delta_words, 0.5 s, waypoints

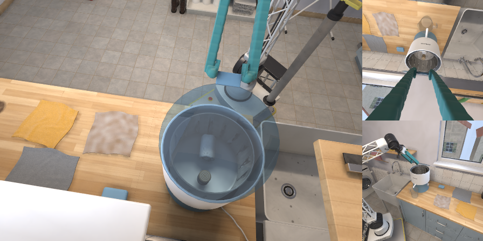R 141 379 348, -10 71 -69, 99 0 -14, 60. Camera 913, 5 88 47, 100 -5 0

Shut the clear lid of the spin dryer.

R right 5 down 107 away 36 tipaway 5 tipright 1 close 3
